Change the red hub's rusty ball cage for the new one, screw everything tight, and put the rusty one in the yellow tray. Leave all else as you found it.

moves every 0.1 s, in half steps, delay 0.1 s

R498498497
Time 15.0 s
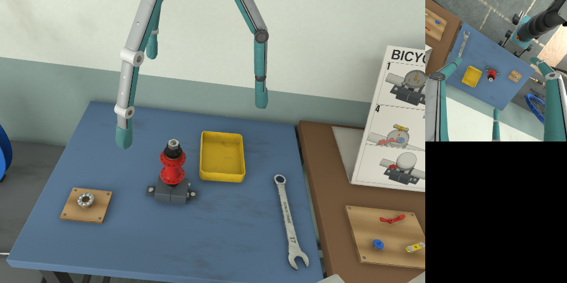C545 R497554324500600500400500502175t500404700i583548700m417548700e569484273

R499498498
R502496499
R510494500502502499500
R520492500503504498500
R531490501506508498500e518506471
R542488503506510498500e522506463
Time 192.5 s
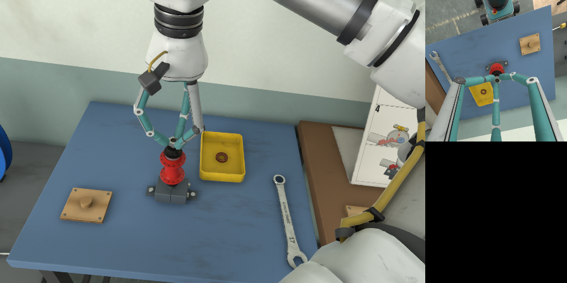C545 R494594343500600500434500575012t500491699i512507699m488507699e573539308

hold
R498504497
R499498498
hold
hold
R496498498
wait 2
R494498499500506500500
R493498500502516499500
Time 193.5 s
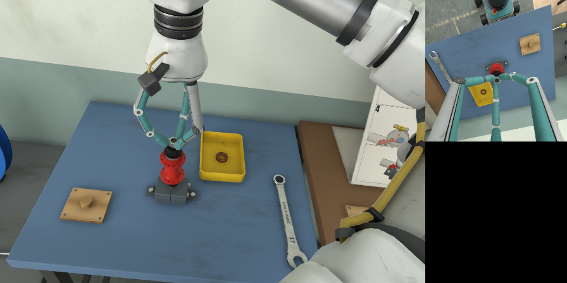C545 R494594343500600500434500575012t500490699i512507699m488507699e573539308

R493498500502538499500
R494498499500564500500t500510497i486494495m514492494
R496498501501598502500
R496498501501624502500e507494492
R496498501501642502500
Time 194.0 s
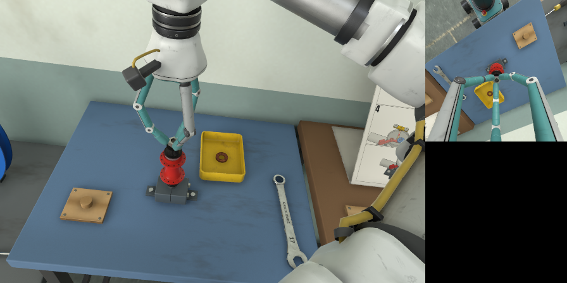C545 R494594343500600500461500592012t500489700i512507699m488506699e573539308

R497498500500650500500
R497500500500652500500e508492491
R497500500500654500500
R497498500502652499500
R499500498500652500500e504486492
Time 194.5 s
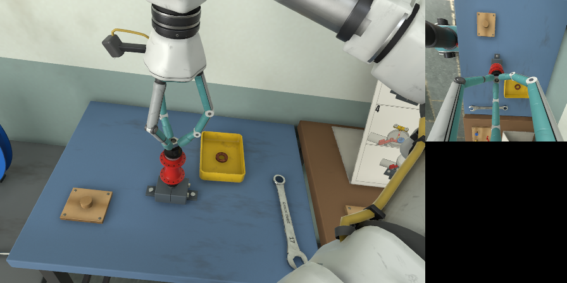C545 R493594343500600500559500581012t500489700i512507699m488506699e573536308

R499498498500652500500
R499498498501652502500
R499498498503652500500
R500500497500652500500
R500500497500652500500e504486492
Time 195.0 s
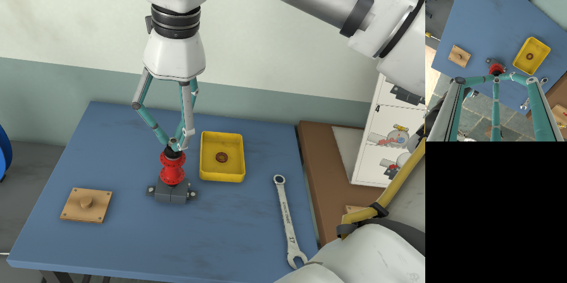C545 R493594343500600500600500497012t500489700i512507699m488506699e573534307

R500498497500652500500
R499498496500652500500
R499500496500652500500
R499498496500652500500
R499498496500652500500e501486494
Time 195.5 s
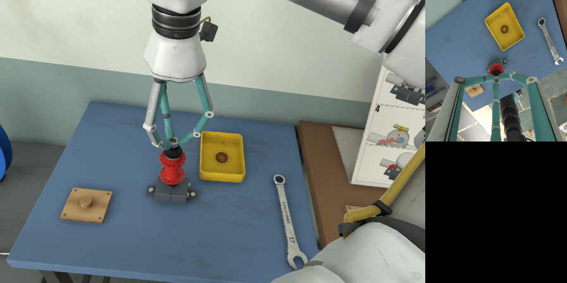C545 R493594344500600501535501406012t500489700i512506699m489506699e573531306

R498498494500650500500
R496498495500650500500t500511496i487494495m513492495
R496500495498650501500
R496500495498652501500e502486496
R496498495498652501500
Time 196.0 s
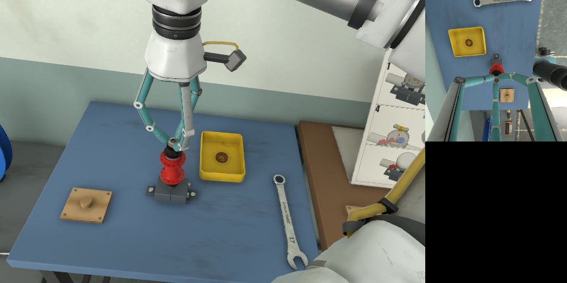C545 R494594344500600501434501424012t500489700i512506699m488506699e573529305

R496498495500648500500
R495498496500626500500
R495498496500600500500
R495498496500562500500
hold
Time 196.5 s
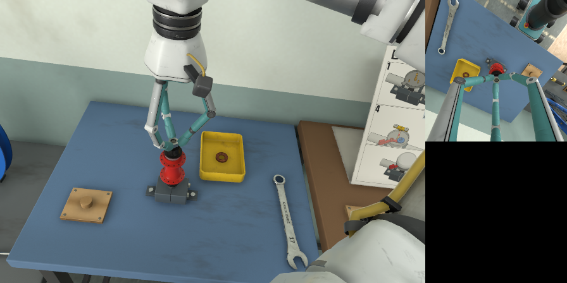C545 R494594344500600500400500505012t500489700i512506699m488505699e573526305

hold
hold
hold
R496498498500494500500t500509497i491496497m510494496
R496498498500484500500t500503499i497499499m503498499
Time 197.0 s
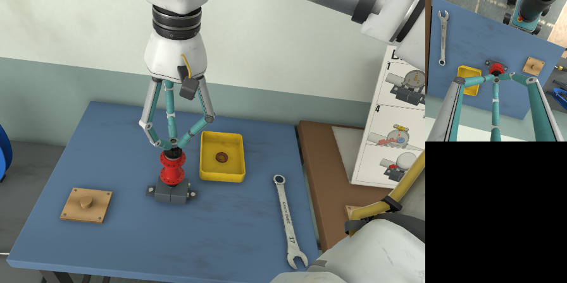C545 R494594343501600500403500525012t500489700i512506699m488505699e573525305

R496498498500462500500t500499500i501500500m499500500e505504496
R496498498500436500500t500499500i501501500m499501500
R496498498500404500500t500498500i502501500m499502500
R496500498500378500500t500498500i502501500m499502500
R497498500500364500500t500494500i504502500m496503500e508514497
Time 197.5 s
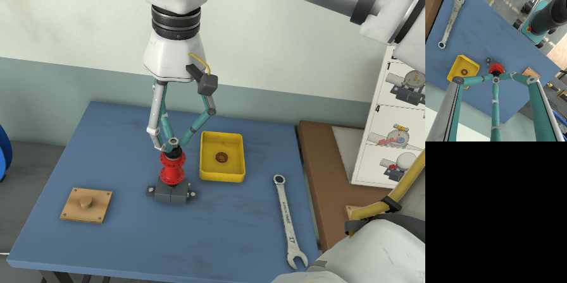C545 R494594343500600500401500485018t500485700i513508699m485506699e573526305

R497498500500358500500t500495499m496503500
R499496498500356500500i502501500m498502500
R498498497500354500500
R499500498502354499500t500501500m501500500
R498498497502354499500m501500500e504514499
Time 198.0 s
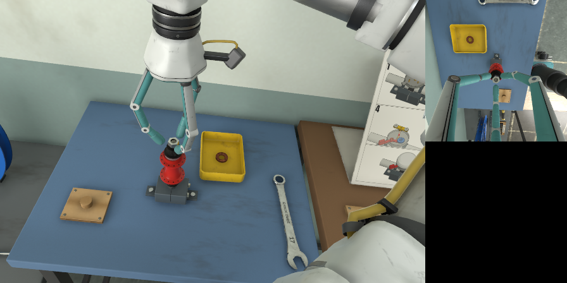C545 R493594343500600500460500408027t500480699i517509699m482509699e573529306

R498498497502354499500
R498498497499354498500
R499498498499356498500e504512499
R499498498500356500500
R499496498500356500500
